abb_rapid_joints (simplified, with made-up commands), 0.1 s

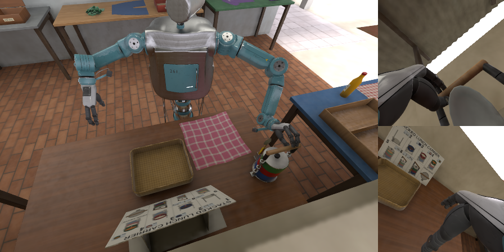R joints 28 68 1 125 64 -90 32, 440 -380 1076, 0 0 -100, 100 0 0, 96, tips 15 -12 123, 21 106 124, 4 106 125. L joints 71 67 -109 83 114 77 -22, 592 494 1031, 97 20 -17, -16 -8 -98, 15, tips 16 -31 124, 21 -60 126, 5 -61 124. Torso joints 325. Base. Camera 980 28 1664, -62 2 -79, 1 100 1
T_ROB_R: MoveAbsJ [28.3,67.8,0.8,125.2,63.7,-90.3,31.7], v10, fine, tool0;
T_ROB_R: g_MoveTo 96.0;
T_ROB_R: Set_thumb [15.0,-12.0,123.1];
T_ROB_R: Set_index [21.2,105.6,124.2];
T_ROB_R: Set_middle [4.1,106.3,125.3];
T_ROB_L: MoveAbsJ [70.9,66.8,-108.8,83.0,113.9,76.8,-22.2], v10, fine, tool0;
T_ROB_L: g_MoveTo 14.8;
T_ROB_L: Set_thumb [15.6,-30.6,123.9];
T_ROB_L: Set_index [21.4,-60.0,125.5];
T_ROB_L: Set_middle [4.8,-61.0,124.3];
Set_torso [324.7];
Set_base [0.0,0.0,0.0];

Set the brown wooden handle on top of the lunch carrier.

T_ROB_L: MoveAbsJ [70.7,66.4,-108.8,82.5,113.6,76.9,-22.4], v20, fine, tool0;
T_ROB_L: g_MoveTo 0.3;
T_ROB_L: Set_thumb [17.2,-42.7,120.6];
T_ROB_L: Set_index [20.7,-51.1,122.6];
T_ROB_L: Set_middle [4.9,-56.8,122.0];
Set_base [0.0,0.1,0.0];
